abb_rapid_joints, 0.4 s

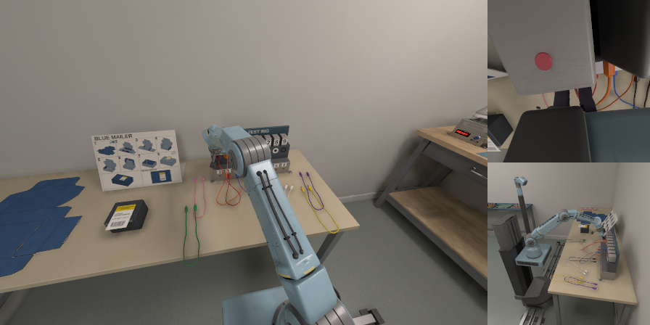R joints -16 50 2 63 -27 51 12, 760 191 153, 43 0 -90, -1 -100 0, 12. Torso joints 470. Base. Camera 22 170 671, 78 -14 -61, -17 -99 0
MoveAbsJ [-16.0,49.9,2.3,62.7,-26.6,51.4,11.8], vmax, fine, tool0;
g_MoveTo 11.5;
Set_torso [470.0];
Set_base [0.0,0.0,0.0];

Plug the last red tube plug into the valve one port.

MoveAbsJ [-15.6,52.3,2.5,58.2,-26.9,51.9,10.5], vmax, fine, tool0;
g_MoveTo 0.0;
Set_base [0.1,0.0,0.0];
